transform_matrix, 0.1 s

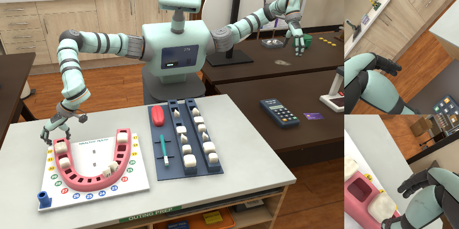R 533 -568 96, -12 -1 -99, 17 -99 -1, 49, tips 12 9 104, 17 70 106, 3 70 105. L 417 414 293, 0 0 -100, -100 0 0, 81, tips 13 10 103, 18 -89 104, 3 -90 105. Base. Camera 1347 -363 733, -79 21 -58, 26 97 0
right matrix: 0.978 0.168 -0.120 0.533 0.168 -0.986 -0.009 -0.568 -0.119 -0.012 -0.993 0.096; gripper: 0.049; thumb: 0.012 0.009 0.104; index: 0.017 0.070 0.106; middle: 0.003 0.070 0.105
left matrix: 0.000 -1.000 -0.002 0.417 -1.000 0.000 0.001 0.414 -0.001 0.002 -1.000 0.293; gripper: 0.081; thumb: 0.013 0.010 0.103; index: 0.018 -0.089 0.104; middle: 0.003 -0.090 0.105
base: 0.000 0.000 0.000

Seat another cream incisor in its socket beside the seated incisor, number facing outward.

right matrix: 0.980 0.159 -0.121 0.528 0.159 -0.987 -0.007 -0.545 -0.121 -0.012 -0.993 0.108; gripper: 0.045; thumb: 0.013 0.014 0.104; index: 0.018 0.067 0.106; middle: 0.003 0.067 0.105
left matrix: 0.000 -1.000 -0.002 0.417 -1.000 0.000 -0.001 0.414 0.001 0.002 -1.000 0.293
